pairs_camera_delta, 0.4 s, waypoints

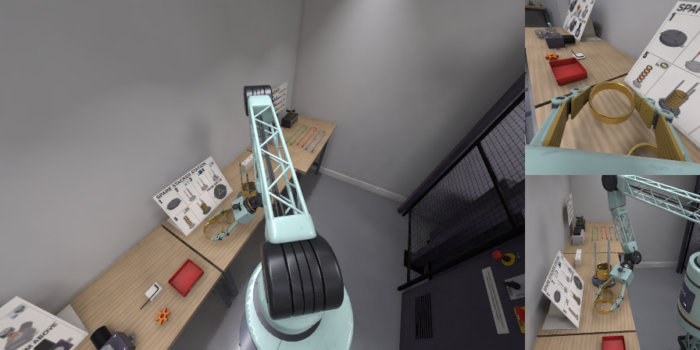R -273 303 990, -82 55 17, -30 -67 68, 108. Camera 987, 0 -72 -70

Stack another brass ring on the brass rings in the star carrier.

position x=+50 y=-135 z=-58 rotation rx=-0.2 ry=-1.2 rz=+0.1 grip=-11
